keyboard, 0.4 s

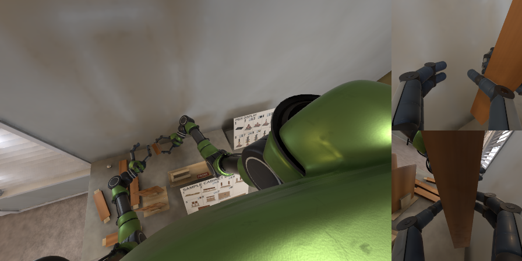R -226 775 345, -91 21 -37, -42 -50 76, 50, tips 0 -30 144, 12 37 146, -12 37 147. L -318 743 337, 14 -21 97, 94 33 -6, 38, tips 0 28 145, 12 -27 146, -12 -27 146. Base. Camera 1047, 0 86 52, 100 0 0

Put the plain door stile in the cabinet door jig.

R> a7 r31 w36 k22 e19 j4 x15 L> d37 f16 w3 k4 e3 l4
